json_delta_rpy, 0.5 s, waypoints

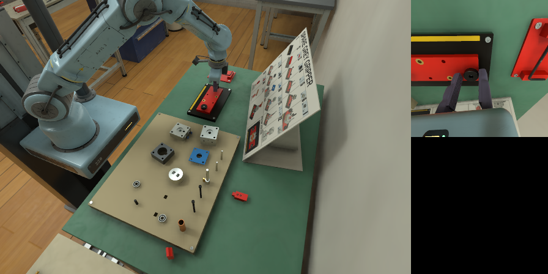R 448 430 18, 1 0 -100, -21 98 0, 32. Base. Camera 712 -303 602, -26 58 -77, 92 38 -2

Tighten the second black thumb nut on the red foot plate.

{"arm": {"position": {"x": -10.8, "y": -8.8, "z": 0.0}, "rotation": {"roll": 0.1, "pitch": 0.1, "yaw": 58.8}}, "base": {"forward": 0.0, "left": -0.2, "turn_left": 0.0}}
